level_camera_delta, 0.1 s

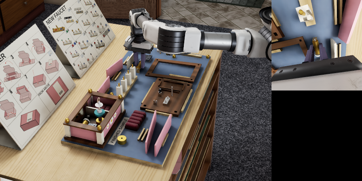R -7 1018 1651, 1 100 0, -94 1 34, 17. Base. Camera 1060, -1 57 82, 100 2 0

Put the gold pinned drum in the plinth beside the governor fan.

R502477490500500500498
